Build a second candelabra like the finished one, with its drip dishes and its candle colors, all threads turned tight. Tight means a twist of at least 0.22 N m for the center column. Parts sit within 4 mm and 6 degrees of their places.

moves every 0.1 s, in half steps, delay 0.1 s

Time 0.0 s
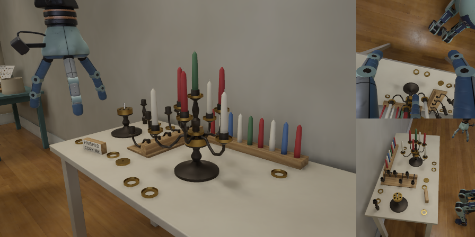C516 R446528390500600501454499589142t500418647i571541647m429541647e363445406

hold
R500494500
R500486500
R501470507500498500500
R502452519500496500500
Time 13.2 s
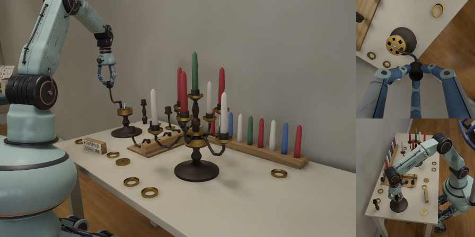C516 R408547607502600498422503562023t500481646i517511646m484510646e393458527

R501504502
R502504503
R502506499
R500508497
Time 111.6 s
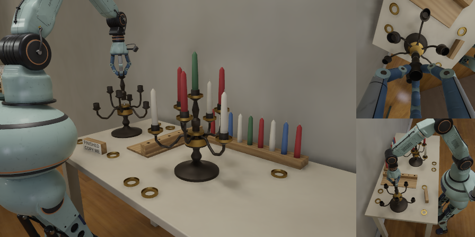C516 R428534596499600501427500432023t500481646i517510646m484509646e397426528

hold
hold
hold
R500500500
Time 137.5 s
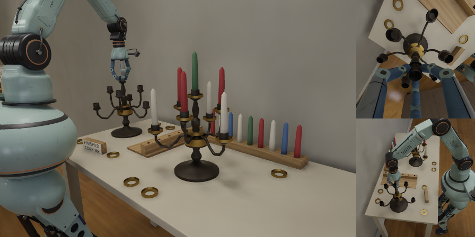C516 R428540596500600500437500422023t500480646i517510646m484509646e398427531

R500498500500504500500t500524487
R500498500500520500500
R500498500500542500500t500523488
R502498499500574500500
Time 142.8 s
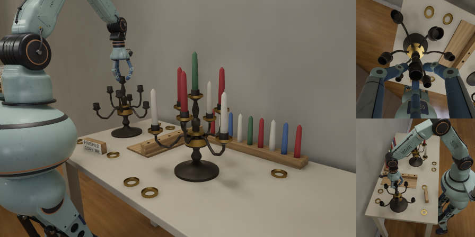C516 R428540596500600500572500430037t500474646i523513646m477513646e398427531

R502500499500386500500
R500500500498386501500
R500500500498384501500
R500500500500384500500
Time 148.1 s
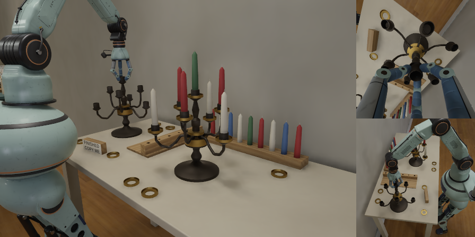C516 R428540596500600500577500564022t500481646i518507646m487514646e398428531

R500498500500526500500
R500498500500522500500i469492482m521475482
R500498500500522500500
R500498500500522500500i469494482m520473482
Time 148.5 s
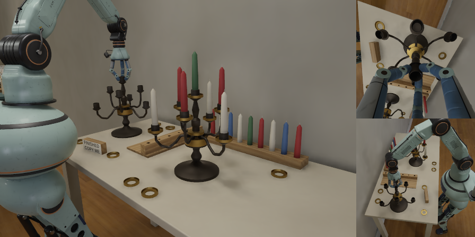C516 R428540596500600500588500548022t500482646i518507645m488515646e398428531

R500500500500522500500
R499500498502522499500i468495482m519472481
R500500500500494500500
hold
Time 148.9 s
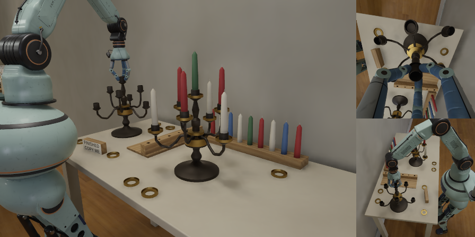C516 R428540596500600500593500536022t500482646i518507645m487515646e399428531

Rt501522488i469494482m519472482
hold
Rt501522487m519471481
Rt500514493i481495490m515483489
Rt500502499i497499499m502497499
Rt500499500i502500500m499501500
Rt500497500i503502500m497502500
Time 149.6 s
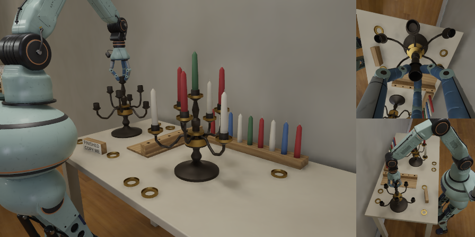C516 R428540596500600500591500542025t500480646i517510646m485515646e399428531

Rt500493500i506504500m493502500
Rt500492500i507504500m491501500
Rt500494500m492499500
Ri503501500m496498500
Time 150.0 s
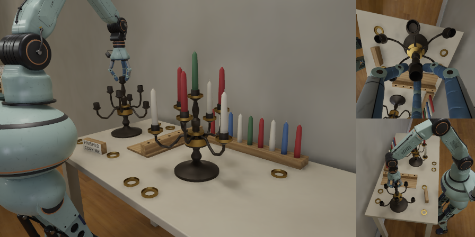C516 R428540596500600500591500541040t500472646i524514646m477516646e399428531

R500496500i501500500
R500488500
R503478500
R507468499i500500501
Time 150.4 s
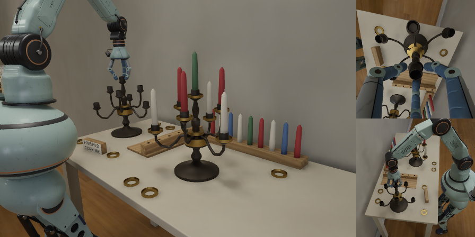C516 R428538596500600500591500541041t500471646i525514646m476515646e398427531

R520464497t500490501i509505501m490505501
R542466492t500487500i511507500m488506500
R567478488500498500500i510506500
R591496486
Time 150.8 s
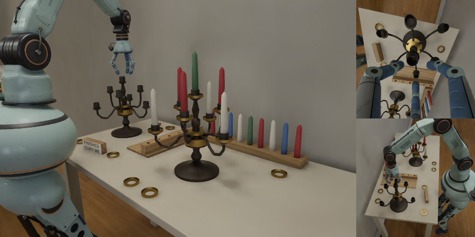C516 R437530594500600500591500542063t500460647i534520646m466520646e400426528

R608516488m498501500
R609534495500498500500
R597550507
R581570518499498498500
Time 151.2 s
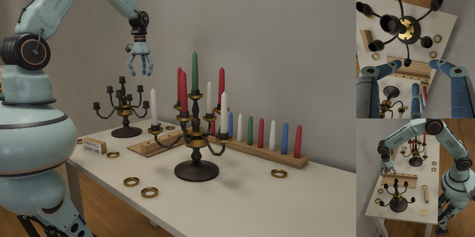C516 R460537593499600500590501543067t500458646i536521647m464521646e413434532

R567590526500498497500
R552606533500498497500
R543614535500498497500
R542620536
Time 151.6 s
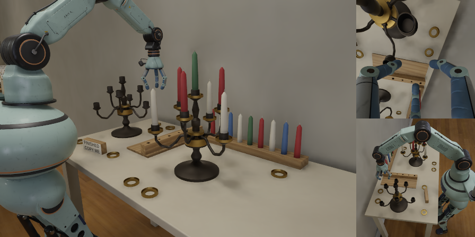C516 R472558599499600499590501544067t500458646i536521647m464521646e424452542

R541622539502498499500
R540620537
R537618534503498498500
R532610531503498498500
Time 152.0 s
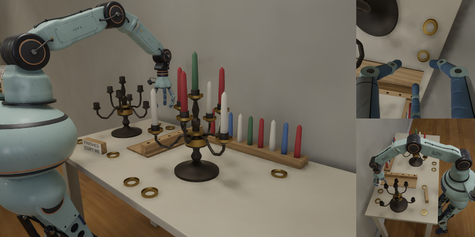C516 R481584607499600499589501545067t500458646i536521647m464521646e433477551

R524598524502498499500
R514580517502498499500
R507560512
R502540506
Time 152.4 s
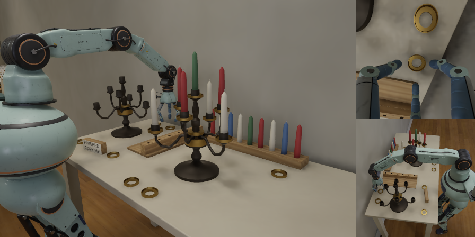C516 R485601610499600500589501546067t500458646i536521647m464521646e435497553

R500522500
hold
hold
R500500503
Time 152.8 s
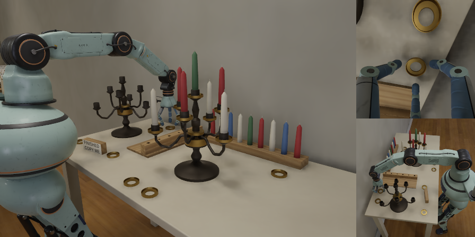C516 R485604610500600500589500546067t500458646i536521647m464521646e436499553

hold
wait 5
R500502500
R503506498
R505510496
